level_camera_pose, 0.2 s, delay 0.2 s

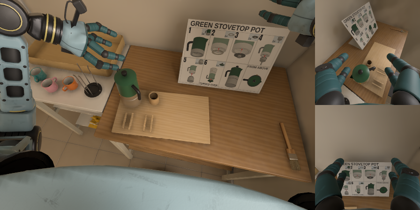R 340 226 399, 14 34 93, 99 0 -14, 105, tips 19 -60 131, 19 61 131, -19 60 131, -19 -60 131. L -128 318 349, 74 62 26, 33 1 -94, 85, tips 19 51 131, 19 -50 131, -19 -50 131, -19 50 131. Base. Head 8 62. Camera 674, 0 88 47, 100 0 0
R585557350514534593599500486105t500500500i500500500m500500500r500500500 L468579337574562526533501406085t500500500i500500500m500500500r500500500 B500500500 E500500

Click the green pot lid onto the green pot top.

L468579337574562526533500406086
